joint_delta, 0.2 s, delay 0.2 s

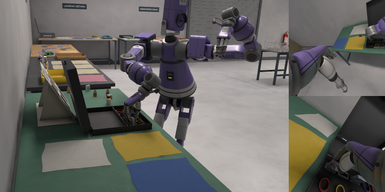R joints 104 -1 -93 57 45 -92 110, 630 5 52, 5 1 -100, 66 -75 3, 7, tips 15 33 125, 25 55 126, 5 56 125, -10 43 56. L joints 40 91 37 121 98 -102 32, 351 364 383, 0 0 -100, -100 0 0, 96, tips 15 12 123, 21 -106 124, 4 -106 125, -13 -107 122. Torso joints 436. Base. Camera 1854 599 556, -88 -38 -27, -41 91 3

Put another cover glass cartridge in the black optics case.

R497499499498498503501493t503515496i497491497m500494497r500500500 B500500500
